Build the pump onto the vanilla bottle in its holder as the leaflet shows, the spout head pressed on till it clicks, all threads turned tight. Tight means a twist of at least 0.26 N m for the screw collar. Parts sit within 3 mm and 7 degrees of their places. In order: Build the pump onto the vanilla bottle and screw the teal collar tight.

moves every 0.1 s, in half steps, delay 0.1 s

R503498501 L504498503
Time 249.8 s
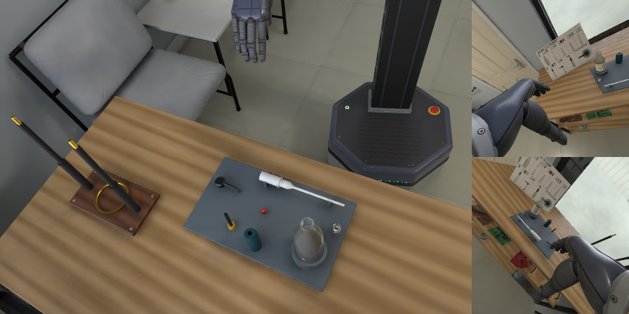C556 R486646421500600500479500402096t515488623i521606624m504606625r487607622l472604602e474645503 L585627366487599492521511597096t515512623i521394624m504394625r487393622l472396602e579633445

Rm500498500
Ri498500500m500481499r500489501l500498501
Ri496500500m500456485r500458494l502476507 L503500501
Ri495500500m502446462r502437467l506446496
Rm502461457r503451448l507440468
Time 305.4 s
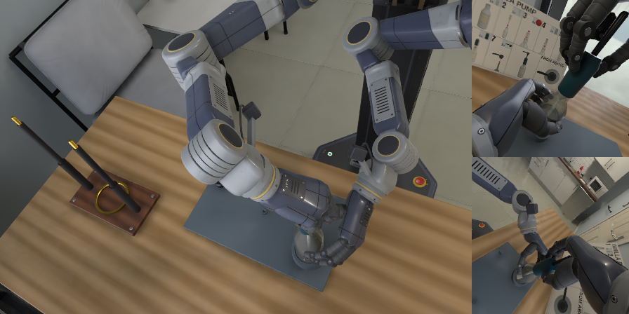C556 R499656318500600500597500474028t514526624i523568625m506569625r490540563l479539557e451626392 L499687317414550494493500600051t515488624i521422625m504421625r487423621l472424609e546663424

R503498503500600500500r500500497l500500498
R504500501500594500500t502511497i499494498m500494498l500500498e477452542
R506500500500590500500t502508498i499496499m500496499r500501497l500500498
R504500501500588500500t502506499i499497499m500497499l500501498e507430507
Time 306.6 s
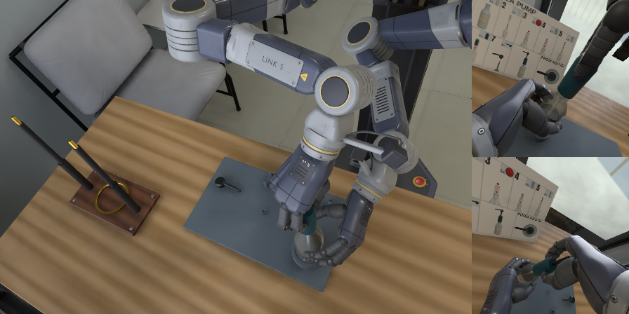C556 R499657317501600500421500438028t515525624i524568625m507569625r490543557l478542552e461605386 L499687317414550494493500600051t515488624i521422626m504421625r488423621l472424609e546663424

R503500503503606500500t501510498i499495499m499495499l500500499e590480452
R503500503501596501500t501508498i499496499m500496499e584480463
R503500503501580501500t501507498m500497499e574480476
R501498501500548500500t501506499i500497499
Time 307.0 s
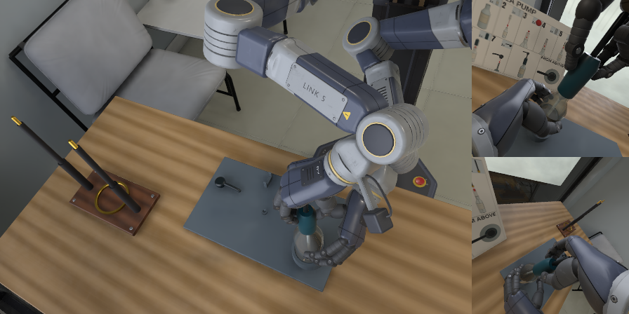C556 R499657317500600500401500513028t515525624i523568625m506569625r489543556l478542551e480601375 L500687317414550494493500600051t515488624i521422626m504421625r488423621l472424609e546663424

Rt501507499r500500501l501500501e516494496
Rt502511498i499495499m500495499
Rl501500500
Rt501509498i499496499m500496499r500500499
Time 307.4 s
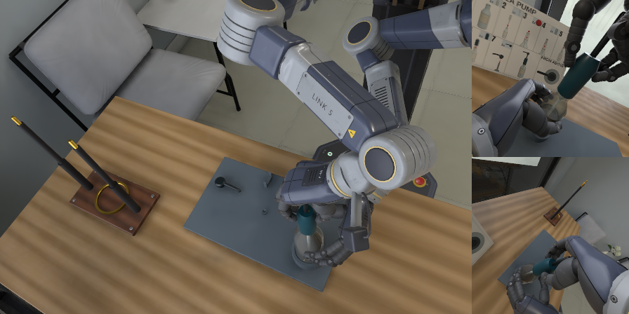C556 R499657317500600500406500533029t515525624i524568625m506569625r490543557l478542552e485599374 L500687317414550494493500600051t515488624i521422626m504421625r488423621l472424609e546663424

Rt500503499i500499499m500499499r500500499
R501498504500492500500t500499500i500501500m500501500l499500500
R501498504500470500500t500497500i500502500m500502500
R501498504500444500500t500496500i500503500m500503500
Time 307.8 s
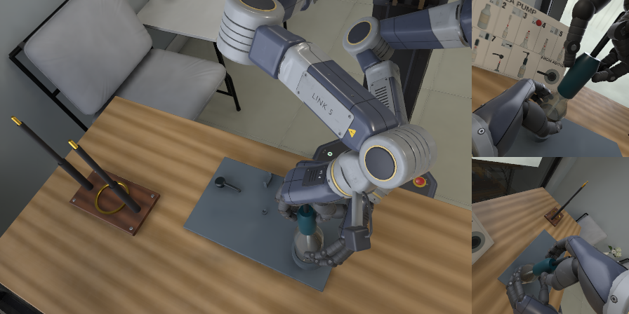C556 R499657317500600500405500531030t515524624i524569625m506570625r490543556l478542551e485599374 L500687317414550494493500600051t515488624i521422626m504421625r488423621l472424609e546663424

R500500503500418500500t499496500i500504500m500505500l501500500
R501500501500400500500t500495500i500505500m500505500r500500503l501500502e423494544
R503498503499394499500i500504500r500499504l501498505e409518549
R503498503500394497500t500498500r500498507l501497504e403538555
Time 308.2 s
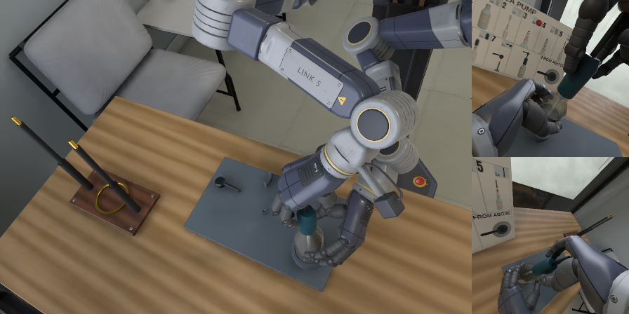C556 R499657317500600500404500473040t515519624i524574625m506575625r490543557l478542552e473596381 L500687317414550494493500600051t515488624i521422626m504421625r488423621l472424609e546663424

R500498503500392500500l501499504
R500498503500392500500r500500503l501499504
R501498501499398499500r500500502l500500502e431538567
R501500501499404499500r500500502l500500502
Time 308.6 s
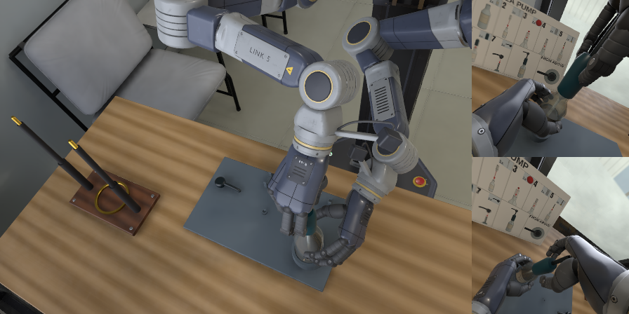C556 R499657318499600501455500411044t515517624i524576625m507576625r490541564l479539558e453603395 L500687317414550494493500600051t515488624i521422626m504421625r488423621l472424609e546663424

R501500501499408499500
R500500500500412497500r500499501e473558524
R500500500501414499500
R501500499500412500500
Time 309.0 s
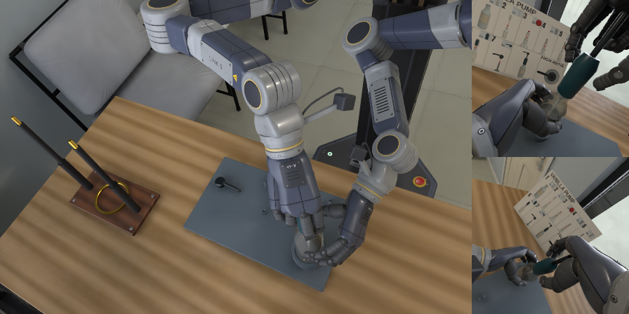C556 R499657318500600500524500403044t515517624i524576625m507576625r490541566l478539560e444614404 L499687317414550494493500600051t515488624i521422626m504421625r488423621l472424609e546663424

R503502500500408500500e513548473
R503500500500404500500e528530457
R503498500500400500500
R503500500500402500500e552510433
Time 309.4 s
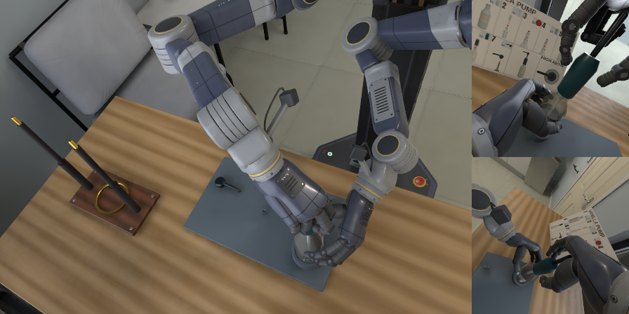C556 R499657318500600501580500440044t515517624i524576625m507576625r490540566l478539560e446624399 L499687317414550494493500600051t515488624i521422626m504421625r488423621l472424609e546663424

R504502501497412500500 Lt502483498m501505500r499502500
R504498501497442500500
R503498503500476500500
hold
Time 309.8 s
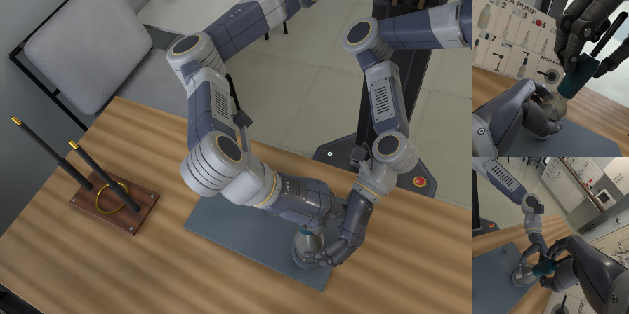C556 R499657318501600500600499498044t515517624i524576625m507576625r490540566l478539560e456625386 L500687317414550494493500600051t516488624i521422626m505420626r487423622l472424609e546663424

hold
hold
hold
R503498500500502503500t500505500i500495500m500495500
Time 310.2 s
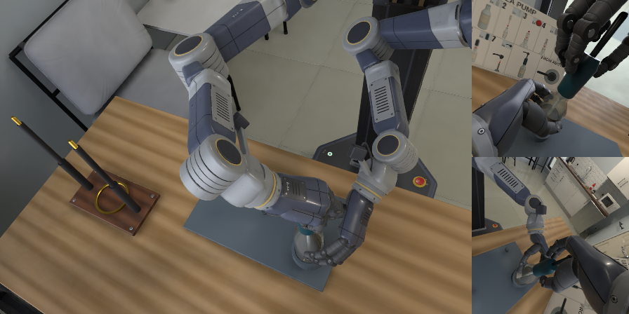C556 R499657318501600500600499500044t515517624i524576625m507576625r490540566l478539560e457625386 L500687317414550494493500600051t516488624i521422626m505420626r487423622l472424609e546663424

R501498501500504503500
R501500501500504500500t500505500i500496500m500495500
R501500501500506500500t500504500i500496500m500496500
R501498501500506500500t500504500m500497500
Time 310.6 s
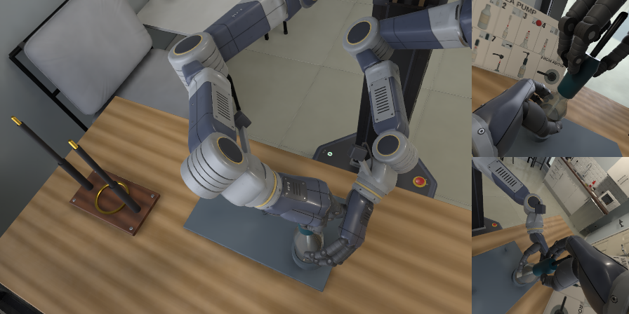C556 R499657318500600500600500498034t515522624i524571625m506571625r490540566l478539560e457625386 L500687317414550494493500600051t516488624i521422626m505420626r487423622l472424609e546663424

R501498501500508500500t500503499i500499500m500498499
R504500501500530500500t501508498i500497499m500495498r500501498l501500498e477498522
R504500501500554500500t501513497i499494499m499493498r500500497
R500498503500580500500i499495499r500500497l501500497
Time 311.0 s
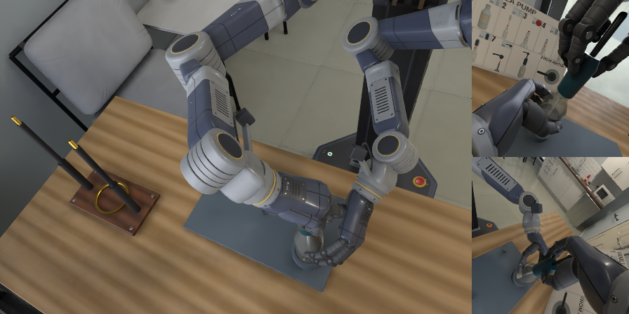C556 R499657317500600500599500486030t515524624i524569625m507569625r490540566l479539559e454625389 L500687317414550494493500600051t516488624i521422626m505420626r487423622l472424609e546663424

R500498503500598500500t502513497i499494499m500492498r500500497e452484563
R503498503500598500500t501511498i499495499r500500497l501500497e462452559
R504498501500592500500t502513497i499494499r500500497e478430546
R504500501500588500500r500500497l500500498
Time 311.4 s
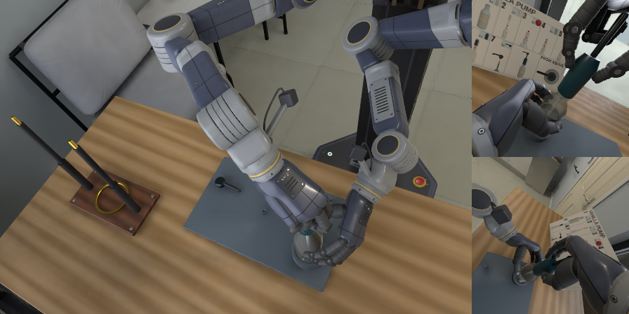C556 R499657318500600501569501427028t515525624i523568625m507569625r490540562l479539556e444620402 L499687317414550494493500600051t516488624i521421626m505420626r487423622l472424609e546663424

R503500500499588501500t502512497i500495499r500501497l500500498
R503500500500588500500t501511498i500496499m499493498l500501498e520448489
R504500501500590500500t501510498r500501498l500501498e525492462
R503500500500596500500t501506499i499498500m500496499e535506444
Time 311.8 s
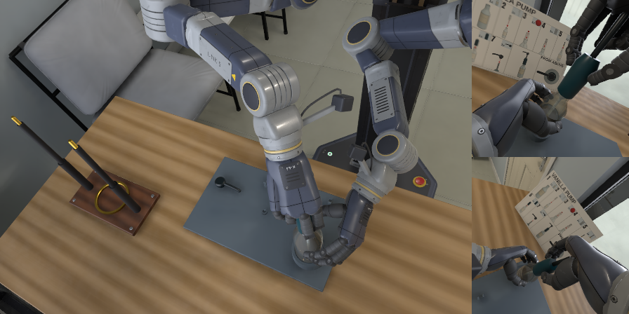C556 R499657318500600500509500400028t515525624i524568625m507569625r490541558l479540553e446606404 L499687317414550494493500600051t516488624i521421626m505420626r487423622l472424609e546663424

R503500500500602500500m500495499r500501499l500501499
R503500500501606501500i499497499
R503500500501608501500t500507498r499501499e582476426
R503500500501608501500t500507499r499502499l500501500e586480434 Lt501483498m499505499r501503500
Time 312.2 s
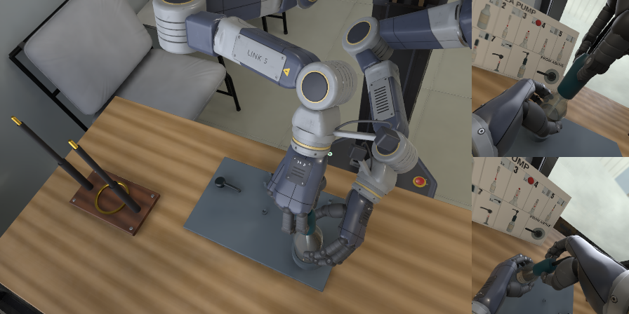C556 R499657318500600500438500421029t515525624i524568626m506569626r490542557l478541551e456604391 L499687317414550494493500600051t515488624i521421626m505420626r487423622l472424609e546663424

R503500503500608500500t500505499i500498500m500497499r500501500
R503500503500606500500t501508498m500496498e584500446
R501500501501596501500e581490460
R503500503501582501500t501509498i499497499m500495498e571486473
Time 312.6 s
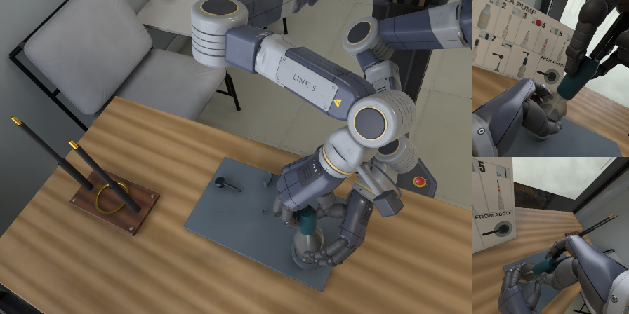C556 R499657317501600500400501491029t515524624i524568625m507569625r490543557l478542551e474602377 L499687317414550494493500600051t515488624i521422626m504421626r488423622l472424609e546663424

R503498503500550500500t500511498i499495499m499493498
Rt500510498m499494498r500500499
R500500503500502500500t500509499i499496499m500495499
Rt500509498
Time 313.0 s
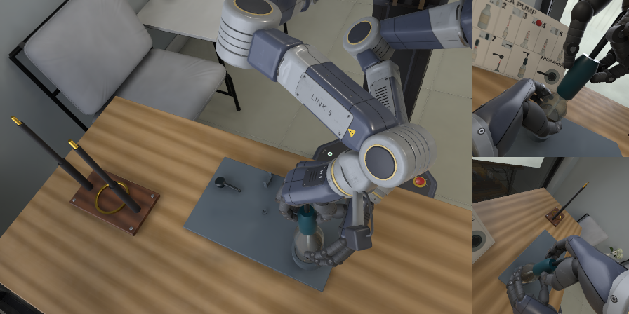C556 R499657317500600500405500531028t515525624i524568625m506569625r490543556l478542551e484601374 L500687317414550494493500600051t515488624i521422626m504421626r488423622l472424609e546663424

Rt500507499i500497499m500496499
R501498501500498500500t500503499i500499500m500498499
R501498501500494500500t500499500i500501500m499501500
R501500501500472500500t500498500i500502500m500502500e486486511
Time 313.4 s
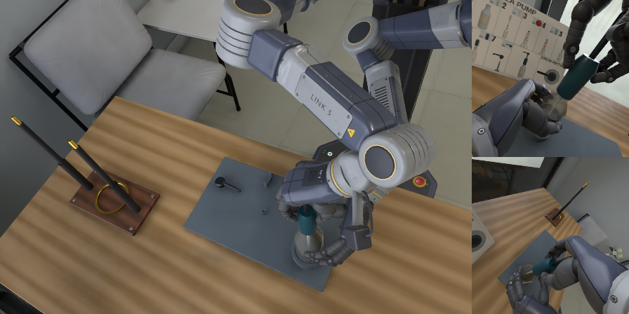C556 R499657317500600500405500530029t515524624i524568625m506569625r490543556l478542551e484601374 L500687317414550494493500600051t515488624i521422626m504421626r488423622l472424609e546663424

R501500504500446500500t500497500i500503500m500503500
R501498504499422499500t500496500i500504500m500504500
R500498503499404499500t500495500i500506500m500505500r500498503l500499501
R500498503500394500500r500498506l501497503e417500552
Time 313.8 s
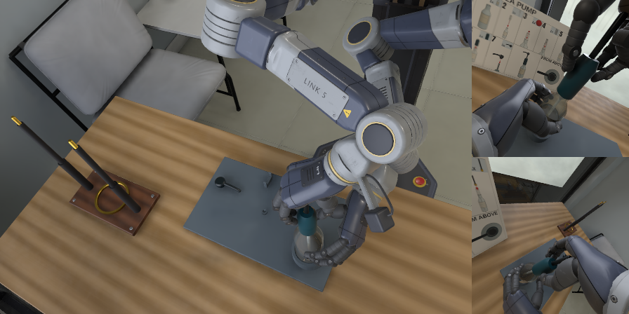C556 R499658317500600500400500493036t515521624i524572625m506572625r490543556l478542551e477597378 L500687317414550494493500600051t515488624i521422626m504421626r488423622l472424609e546663424

R503498503500392500500r500500505l501497504e409526555
R501498501499392499500m500501500r500500503l501499505
R501498501499394499500r500500502l500500504
R501498501500400500500r500500502e432534565
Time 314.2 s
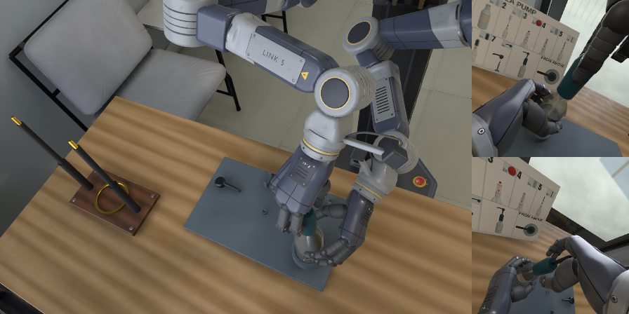C556 R499657318500600501437501422044t515517624i524576625m506576625r490541562l479539556e458600391 L500687317414550494493500600051t515488624i521422626m504421626r488423622l472424609e546663424

R501500501500404500500r500500502l500500502
R501500501499408499500r500500502
R500500500500412497500e468558528
R500500500501414499500r500500502
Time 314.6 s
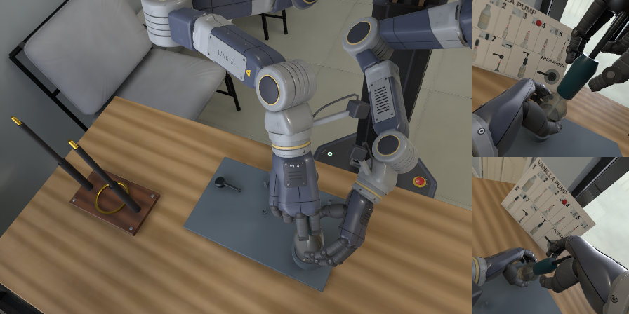C556 R499657318499600500507500400044t515517624i524576625m506576625r490541564l479539559e445609403 L500687317414550494493500600051t515488624i521422626m504421626r488423622l472424609e546663424

R501500499500412500500r500499501
R503500500499410499500e510578468
R503500500500404500500
R501500501500398500500
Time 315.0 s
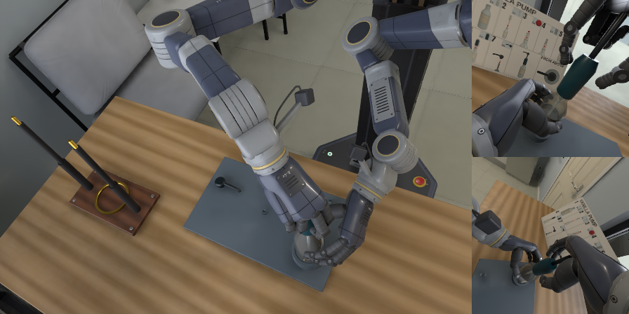C556 R499657318500600500567500426044t515517624i524576625m506576625r490540566l479539559e444624401 L500687317414550494493500600051t515488624i521422626m504421626r488423622l472424609e546663424

R503500500500400500500
R504500501500412500500e556482435
R504498501499442501500
R501496501499476501500
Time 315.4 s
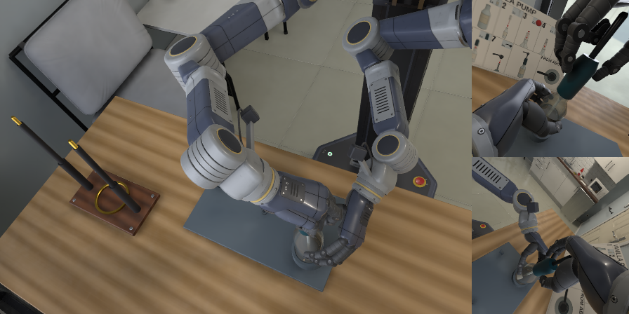C556 R499658318501600501599499489044t515517624i524576625m506576625r490540566l479539559e455627388 L499687317414550494493500600051t515488624i521422626m504421626r488423622l472424609e546663424

hold
hold
R501500501t500502500i500498500m500498500
R503500500499504501500t500510500i500490500m500490500
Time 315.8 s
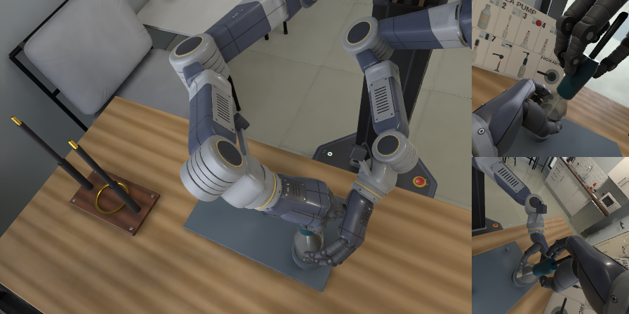C556 R499657318500600500600500500044t515517624i524576625m506576625r490540566l479539559e457625386 L499687317414550494493500600051t515488624i521422626m504421626r488423622l472424609e546663424

R503500500500506500500t500512500i500488500m500488500
R501500501500506500500t500503500i500498500m500498500
R501500501500506500500t501514496i499495498m500494497r500501498l500500499
R501500501500508500500t502528490i498488496m499488494r500500497l501500497
